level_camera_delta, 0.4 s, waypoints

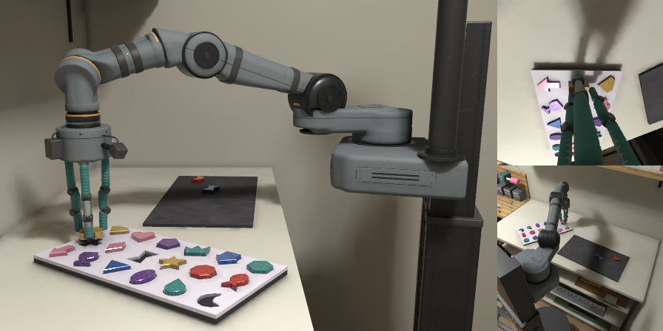R -312 327 984, 0 100 0, -20 0 98, 38. Base. Camera 1197, 0 20 98, 100 0 0

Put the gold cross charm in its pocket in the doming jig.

R499515501500498501491
